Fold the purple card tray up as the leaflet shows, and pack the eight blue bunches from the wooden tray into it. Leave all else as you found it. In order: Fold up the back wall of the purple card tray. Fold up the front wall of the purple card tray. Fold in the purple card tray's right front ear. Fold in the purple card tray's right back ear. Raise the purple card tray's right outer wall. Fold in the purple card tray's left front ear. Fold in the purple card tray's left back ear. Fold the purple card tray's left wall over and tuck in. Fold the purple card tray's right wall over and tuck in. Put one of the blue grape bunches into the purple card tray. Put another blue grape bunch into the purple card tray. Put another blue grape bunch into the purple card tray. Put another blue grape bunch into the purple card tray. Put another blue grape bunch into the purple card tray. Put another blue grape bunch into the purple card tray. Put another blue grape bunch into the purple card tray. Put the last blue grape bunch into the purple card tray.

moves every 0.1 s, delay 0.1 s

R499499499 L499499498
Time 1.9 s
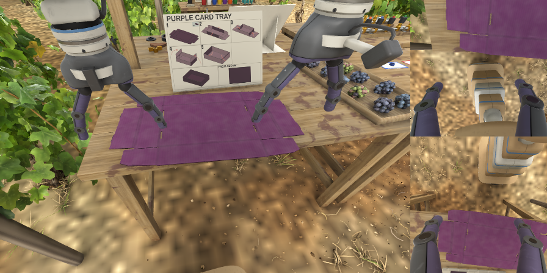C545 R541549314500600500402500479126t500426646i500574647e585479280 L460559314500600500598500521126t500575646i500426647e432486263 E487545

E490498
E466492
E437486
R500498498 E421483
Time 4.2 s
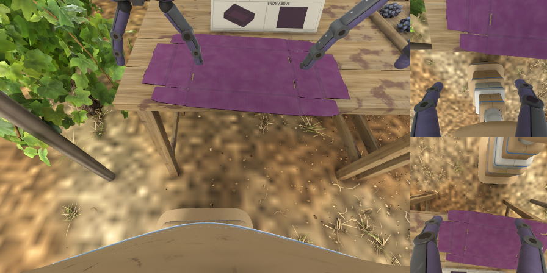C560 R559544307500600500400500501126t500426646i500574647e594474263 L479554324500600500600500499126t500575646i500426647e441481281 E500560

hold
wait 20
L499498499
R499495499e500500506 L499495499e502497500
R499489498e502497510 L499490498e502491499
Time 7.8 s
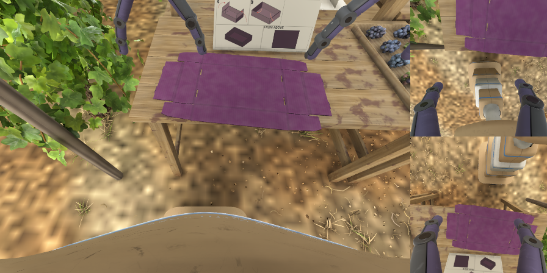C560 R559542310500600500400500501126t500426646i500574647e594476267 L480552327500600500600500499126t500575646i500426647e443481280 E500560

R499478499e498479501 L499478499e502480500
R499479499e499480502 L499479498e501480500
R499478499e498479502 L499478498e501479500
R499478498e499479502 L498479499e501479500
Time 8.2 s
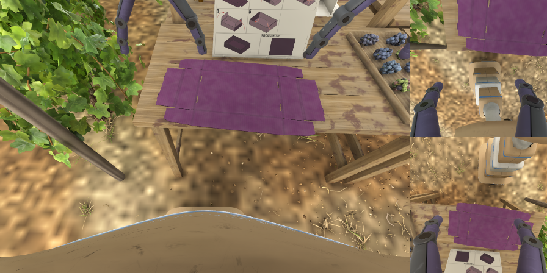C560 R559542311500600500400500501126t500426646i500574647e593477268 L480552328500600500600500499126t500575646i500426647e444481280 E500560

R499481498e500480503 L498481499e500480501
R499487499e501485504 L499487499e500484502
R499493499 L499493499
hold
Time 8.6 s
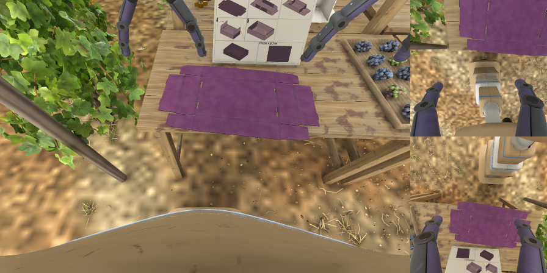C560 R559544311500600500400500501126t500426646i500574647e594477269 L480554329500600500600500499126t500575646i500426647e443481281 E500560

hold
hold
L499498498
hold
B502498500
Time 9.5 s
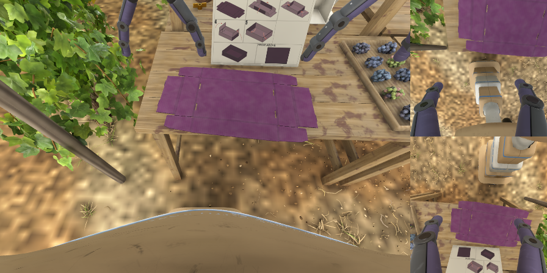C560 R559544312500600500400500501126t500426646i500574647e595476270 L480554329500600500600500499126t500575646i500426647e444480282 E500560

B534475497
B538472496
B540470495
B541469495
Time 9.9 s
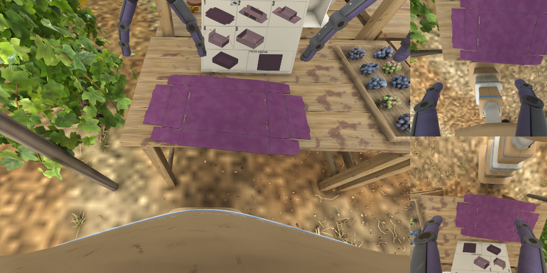C560 R559544311500600500400500501126t500426646i500574647e594476269 L480554329500600500600500499126t500575646i500426647e444480281 E500560

B540470496
R499498498 B538472496
B536473496
B531477497
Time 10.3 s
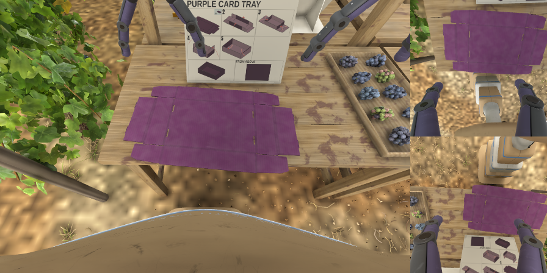C560 R559544311500600500400500501126t500426646i500574647e594476269 L480554329500600500600500499126t500575646i500426647e443480280 E500560

B526481497
B519486498
B512491499
hold
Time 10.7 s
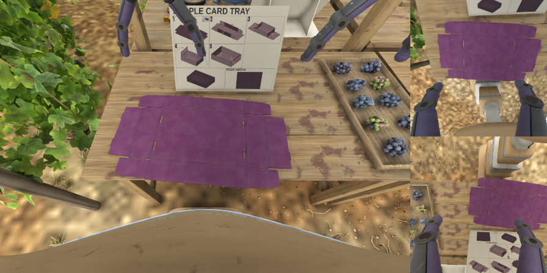C560 R559544311500600500400500501126t500426646i500574647e593476268 L479554328500600500600500499126t500575646i500426647e442480280 E500560

hold
hold
hold
hold
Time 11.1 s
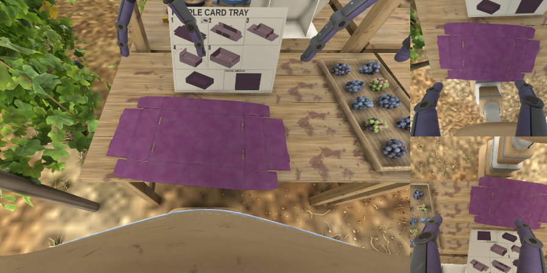C560 R559543311500600500400500501126t500426646i500574647e594476269 L480554328500600500600500499126t500575646i500426647e443480281 E500560

hold
hold
hold
R498513506503501500500e504506506 L492512504503500499500
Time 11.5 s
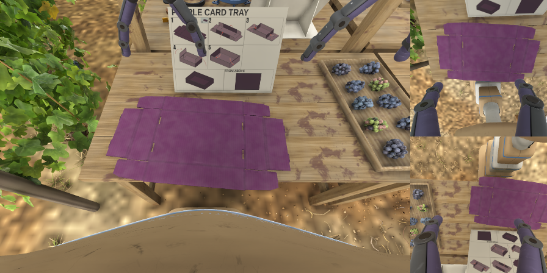C560 R559544311500600500400500501126t500426646i500574647e594476269 L480554329500600500600500499126t500575646i500426647e443480280 E500560

R497531515506501501500e511514513 L485527512506501499500
R495547524509501501500 L478541520509501498500
R494557529512502501500 L473550525511501497500
R493561531513503502500 L471554526513501496500
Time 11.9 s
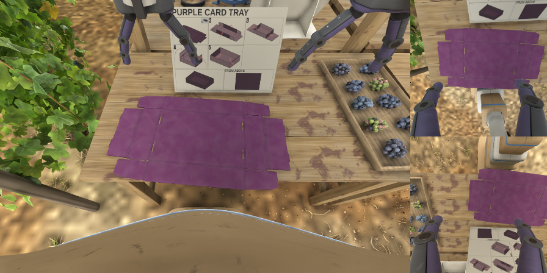C560 R558559320500600509400499503126t500426646i500574647e599485277 L473567336502600509600498498126t500575646i500426647e431485289 E500560

R494563531514503503500e505534529 L470556526514501497500e463534525
R494563531514502502500e500535528 L471555525513501497500e463543526
R495565531514502502500e495540530 L470558526513502497500e463550523
R495564532514503502500e493544529 L470557527514502497500e465553518
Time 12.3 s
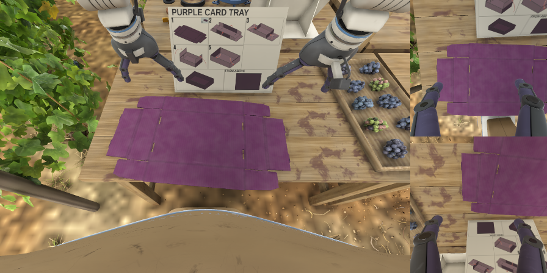C560 R556584332498597525400496506126t500426646i500574647e600496287 L463589346506597525600495496126t500575646i500426647e420497296 E500560

R495564532514503502500e494552527 L469557527514501497500e463561513
R494564532515502502500e496561524 L469557527514501497500e466562506
R495562531514502502500e496564518 L471555526513501497500e473559501
R497554526512502501500e495556511 L475547522512501498500e480552498
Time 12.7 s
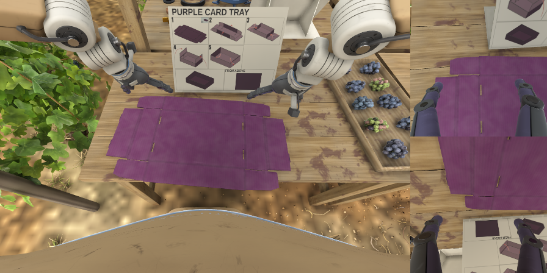C560 R554615348497589545401492509126t500426646i500574647e597524299 L450617360512589544599491492126t500575646i500426647e403527302 E500560

R498542520510502501500e497548505 L479537517510501499500
R499522511507501501500e500529501 L488519509506500499500
R501507503e500511500 L496505502
Re500503500
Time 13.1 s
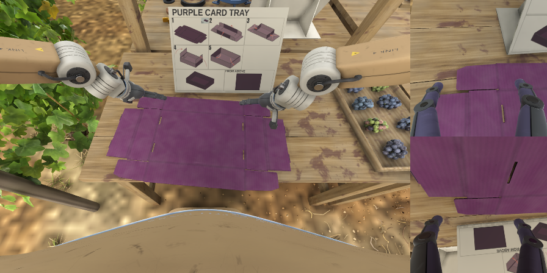C560 R553630356497584554401490510126t500426646i500574647e596536300 L443630367514584553599490490126t500575646i500426647e399537300 E500560

hold
hold
hold
hold
R500498498 L501498498
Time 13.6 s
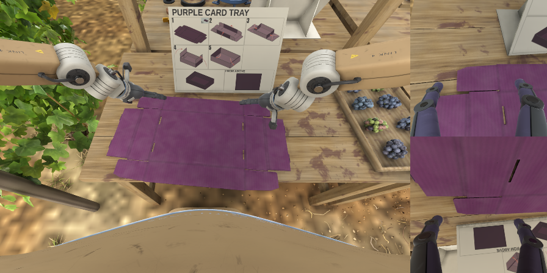C560 R553630356497583555401490510126t500426646i500574647e596537300 L443630367514583553599490490126t500575646i500426647e399537300 E500560

R500497497 L501497498
L501497499
hold
hold
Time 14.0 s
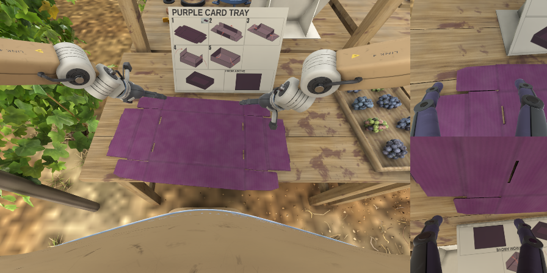C560 R553630356497583555401490510126t500426646i500574647e596537300 L443630367514583553599490490126t500575646i500426647e399537300 E500560

hold
R500511499 L500511498
R500522497 L500523497
R499523493 L499523492e500521498
R499517487 L499516486e494518495
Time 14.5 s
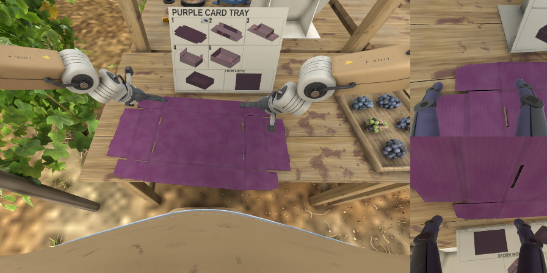C560 R553635356497583555401490510126t500426646i500574647e596540301 L443635367514584553599490491126t500575646i500426647e400541301 E500560

R498509480500499500500 L498508475
R498502474500498500500 L497501466501498500500
R498501471500497501500e513509493 L497500460500497499500
R498500471500497501500e513509493 L497500460499497499500
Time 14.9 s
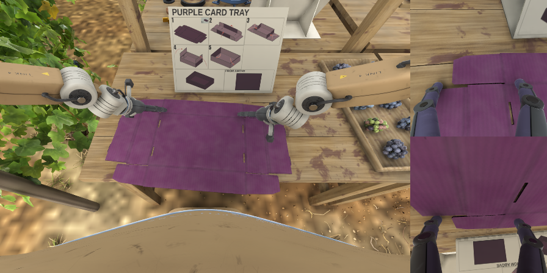C560 R552640349497583555401491508126t500425646i500574647e597543300 L442640358513583554599490491126t500575646i500425646e395544298 E500560

R497500471499497501500 L497500459499497500500
R497500471499498501500 L497500459499497500500
R497500473499498501500t500502501 L497500464499497499500
R498500478 L498500472500497499500i500501501
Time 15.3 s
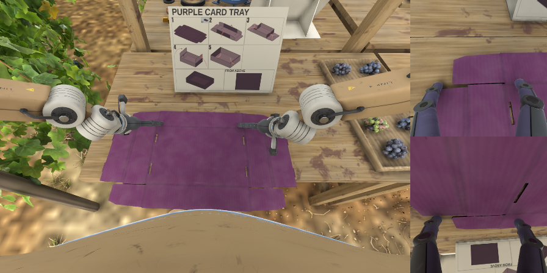C560 R551639337494583555401491504126t500425646i500574647e601546298 L440639341511583554599490495126t500575646i500425646e388545294 E500560

R499500487500499501500 L499500483e494506494
R500500494 Li500502501
hold
hold
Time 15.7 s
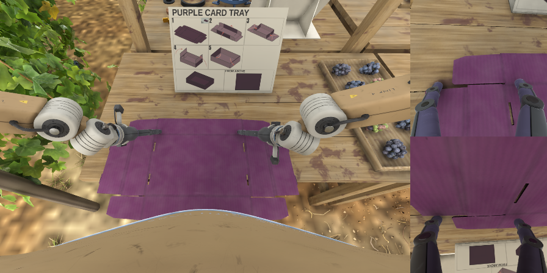C560 R550640332493583555400491502126t500425646i500574647e602547297 L439640334509583555599490498126t500574646i500425647e385547292 E500560

R499484498499500502500t500512500i500488500 L504485497498498498500i500502500
R496470500498497502500 L510472494496495496500
R486471507496485504500t500510499i500490499 L524474488492486493500
R475482514494474506500t500507499i500490499e516483494 L537486480487477490500i500499500
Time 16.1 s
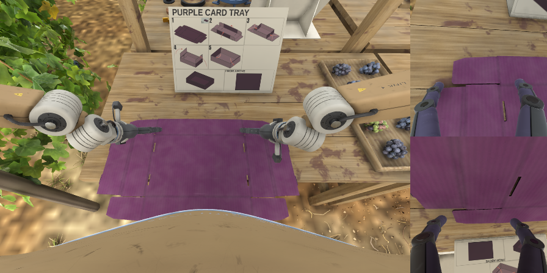C560 R550634332491584554401490500112t500435647i500564647e603543297 L441634333510584553599488501126t500574646i500427647e386543293 E500560

R470491518494468507500t500506500i500489500e507491497 L544494478485472489500
R467496519494465508500t500506500i500488500e497497502 L546497477484470489500i500499500
R467499519494465508500t500506500i500488499e485501508 L544498476484471489500
R467500518494465508500t500507500i500488494e473505513 L543498476484472489500
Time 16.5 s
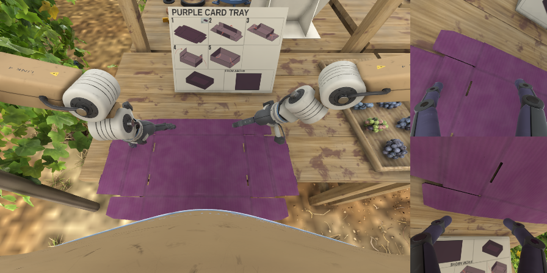C560 R535630339460586532414477454089t500445646i500550647e603538297 L460631322507593535585476546126t500574646i500426647e410542305 E500560

R466500518494465508500t500508500i500488489e458508517 L543498476484472488500e533504506
R467503518494467507500t500508500i500489486 L544499476484472488500e529498505
R476510511496478505500t500508496i500496493 L542499477485473488500e523500503
R486517505498488503500t500508493i500497495 L542499476485472488500
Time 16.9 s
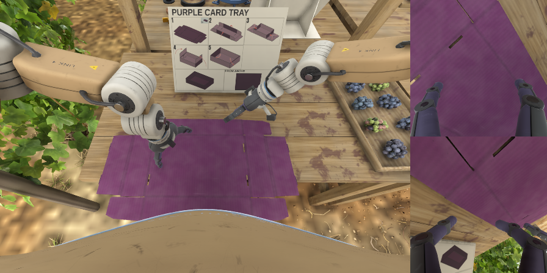C560 R522631346444583503445465424065t500453646i500535636e589541303 L477631313511598519559478578126t500574646i500426647e421543306 E500560

R495512501500495502500t500508490 L542499476485472488500
L541501476485473488500
Rt500503495i500500499 L536508480487477489500
Rt500502496 L526516485491483492500
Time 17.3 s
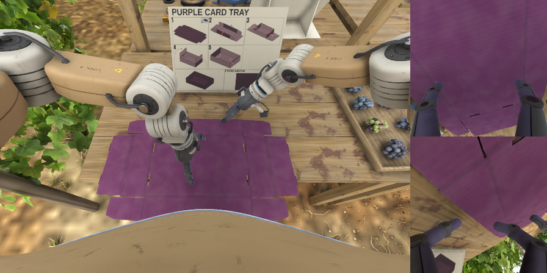C560 R518636347441580495455462419052t500464636i500532631e580547304 L496632302524597503519492598126t500574646i500426647e429548306 E500560

Rt500503495 L514519491495490495500
Rt500503500i500497499 L504518496
Rt500504501i500492497 L499510499
Rt500501499i500501500
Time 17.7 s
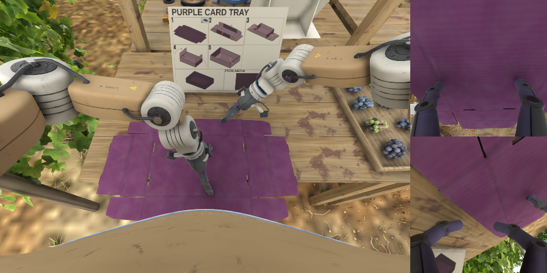C560 R518636347441581495455462419048t500467632i500532631e580547304 L504639298531595499502501600126t500574646i500426647e431557304 E500560

Rt500500497i500503501
L499499499
hold
hold
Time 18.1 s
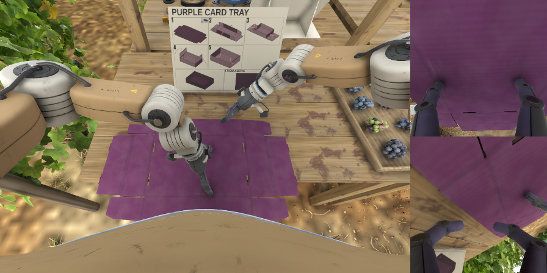C560 R518636347441581495455462419047t500468630i500532631e580547304 L503640298531595499502500600126t500574646i500426647e431558303 E500560

L499499499
L498499499
hold
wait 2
R499498498 L500498498504500500500
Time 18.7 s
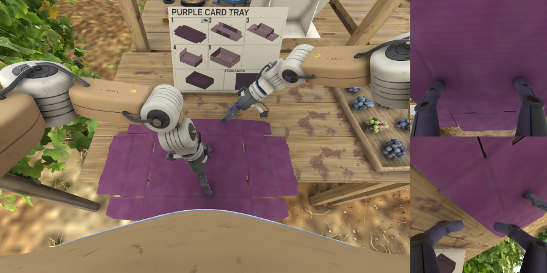C560 R518636347441581495455462419047t500468630i500532631e580547304 L503640298531595499502500600126t500575646i500426647e430558303 E500560

L500497497508500500500
L499497496509500500500
L499497496509500500500
L500498497509500500500
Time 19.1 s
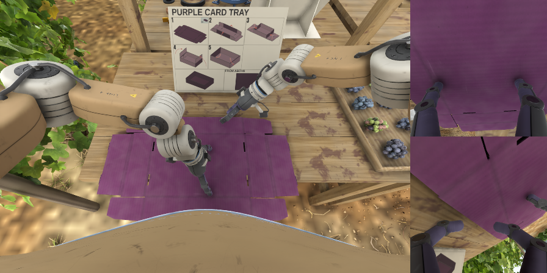C560 R518636347441581495455462419047t500468630i500532631e580547304 L503640298531595508502491600126t500575646i500426647e431558303 E500560

R500499497500499499500 L500498497508500500500
R501499490500492497500 L500498498506500500500
R502498482500485496500
R503499478500482495500 Li500501500
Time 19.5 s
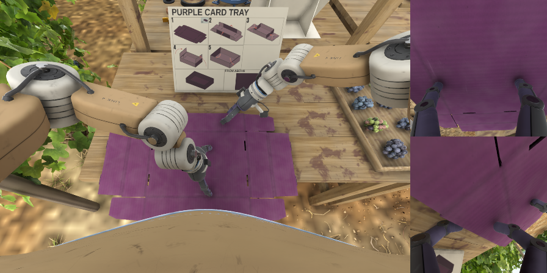C560 R518636346443582493458463417047t500468630i500532631e579546304 L503639297531593518502481598126t500575646i500425647e433558303 E500560

R503499478500483495500 L499499499499500500500
R502498486501489496500 L499501500496500500500
R501497493e497502500 L500504501492500500500
R500497497502499499500 L500506501490500500500
